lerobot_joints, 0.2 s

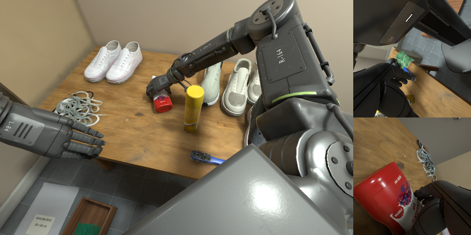R joints 106 45 -147 87 4 18 60, 575 -241 29, 33 -1 -94, 26 96 8, 81, tips 13 -11 103, 18 88 105, 3 89 106, -10 90 102, -23 88 85. L joints 106 49 -84 129 125 -69 -76, 339 61 267, 37 -21 -90, 80 56 20, 81, tips 12 11 103, 18 -89 104, 3 -89 105, -10 -90 102, -23 -87 86. Torso joints 644. Camera 114 -40 544, 49 -31 -82, -54 -84 0
{"right_j1.pos": 106.4, "right_j2.pos": 45.1, "right_j3.pos": -146.7, "right_j4.pos": 86.9, "right_j5.pos": 3.8, "right_j6.pos": 18.2, "right_j7.pos": 60.3, "right_grip.pos": 100, "right_thumb_x.pos": 12.8, "right_thumb_y.pos": -10.6, "right_thumb_z.pos": 103.2, "right_index_x.pos": 18.1, "right_index_y.pos": 88.2, "right_index_z.pos": 104.6, "right_middle_x.pos": 3.1, "right_middle_y.pos": 89.2, "right_middle_z.pos": 105.6, "right_ring_x.pos": -10.3, "right_ring_y.pos": 89.6, "right_ring_z.pos": 102.4, "right_little_x.pos": -23.2, "right_little_y.pos": 88.3, "right_little_z.pos": 85.5, "left_j1.pos": 105.6, "left_j2.pos": 49.0, "left_j3.pos": -84.4, "left_j4.pos": 128.7, "left_j5.pos": 125.2, "left_j6.pos": -68.6, "left_j7.pos": -75.6, "left_grip.pos": 100, "left_thumb_x.pos": 12.3, "left_thumb_y.pos": 11.2, "left_thumb_z.pos": 103.0, "left_index_x.pos": 17.7, "left_index_y.pos": -89.0, "left_index_z.pos": 104.2, "left_middle_x.pos": 3.5, "left_middle_y.pos": -89.2, "left_middle_z.pos": 105.0, "left_ring_x.pos": -10.4, "left_ring_y.pos": -90.2, "left_ring_z.pos": 102.0, "left_little_x.pos": -23.3, "left_little_y.pos": -86.6, "left_little_z.pos": 86.5, "t1.pos": 644.1}

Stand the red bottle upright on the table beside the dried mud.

{"right_j1.pos": 105.0, "right_j2.pos": 38.8, "right_j3.pos": -148.3, "right_j4.pos": 75.6, "right_j5.pos": -1.3, "right_j6.pos": 34.3, "right_j7.pos": 77.0, "right_grip.pos": 100, "right_thumb_x.pos": 13.2, "right_thumb_y.pos": -11.2, "right_thumb_z.pos": 103.3, "right_index_x.pos": 18.1, "right_index_y.pos": 89.5, "right_index_z.pos": 104.5, "right_middle_x.pos": 3.0, "right_middle_y.pos": 89.3, "right_middle_z.pos": 105.5, "right_ring_x.pos": -10.2, "right_ring_y.pos": 90.2, "right_ring_z.pos": 102.3, "right_little_x.pos": -23.5, "right_little_y.pos": 87.8, "right_little_z.pos": 86.4, "left_j1.pos": 105.6, "left_j2.pos": 49.0, "left_j3.pos": -84.4, "left_j4.pos": 128.7, "left_j5.pos": 125.2, "left_j6.pos": -68.6, "left_j7.pos": -75.6, "left_grip.pos": 100, "left_thumb_x.pos": 12.3, "left_thumb_y.pos": 11.1, "left_thumb_z.pos": 103.1, "left_index_x.pos": 17.6, "left_index_y.pos": -89.2, "left_index_z.pos": 104.1, "left_middle_x.pos": 3.4, "left_middle_y.pos": -88.8, "left_middle_z.pos": 105.4, "left_ring_x.pos": -10.6, "left_ring_y.pos": -89.3, "left_ring_z.pos": 102.0, "left_little_x.pos": -23.4, "left_little_y.pos": -87.1, "left_little_z.pos": 86.5, "t1.pos": 644.3}
